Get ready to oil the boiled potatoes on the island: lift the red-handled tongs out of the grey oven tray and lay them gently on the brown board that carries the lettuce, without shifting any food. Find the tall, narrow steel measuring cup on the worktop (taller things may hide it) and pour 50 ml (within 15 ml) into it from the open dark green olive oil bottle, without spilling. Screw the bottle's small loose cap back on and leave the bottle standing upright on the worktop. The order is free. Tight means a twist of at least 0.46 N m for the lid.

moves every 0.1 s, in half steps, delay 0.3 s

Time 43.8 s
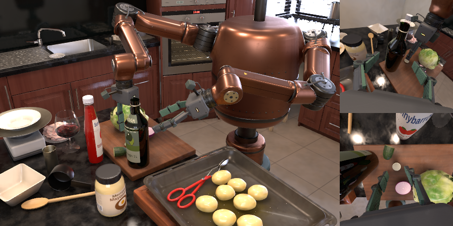C527 R461665536500600500422500563056e454573622 L495640505414550514516500599110e635622525

hold
hold
hold
R503500498 L503498500
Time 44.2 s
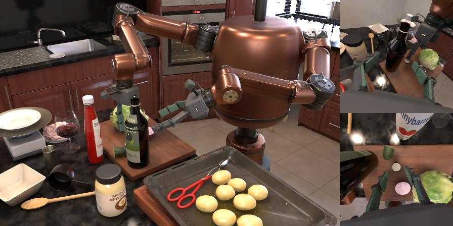C527 R461665536500600500422500563056e454574622 L495640505414550513516500599110e635622525

hold
hold
hold
hold
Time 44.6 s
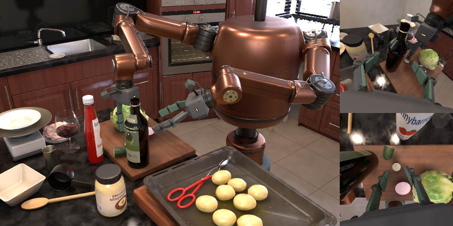C527 R461665535500600500422500563056e454574622 L495640505414550513515500599110e635622525

R501520502500500500497
R503542500
R504564502
R504572502
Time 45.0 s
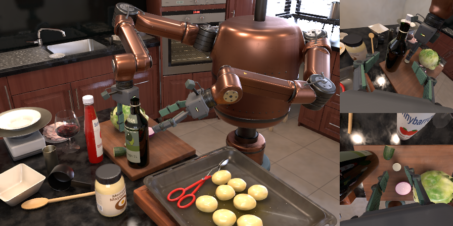C527 R461665535500600500422500563056e454574621 L495639505414550513515500599110e635622525

R503568500e500508480
R504558502499500498500e500508480
R503536500
hold
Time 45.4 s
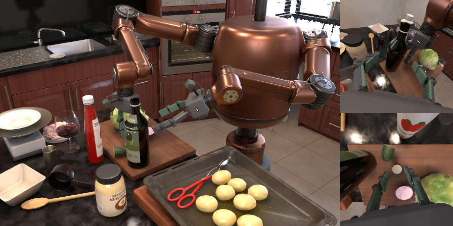C527 R461674535500600500422500563053e453575619 L495640505414550513515500599110e635622525

R501506502500500500500
hold
hold
R502500499
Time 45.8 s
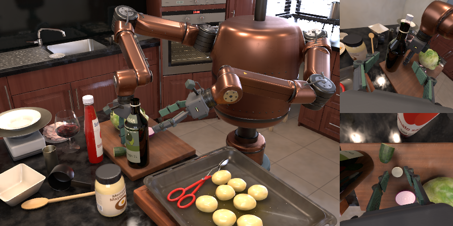C527 R462680535500600500422500563053e453576617 L495639505414550513515500599110e635622525

R502504499
R500510500
R500514500
R501516502
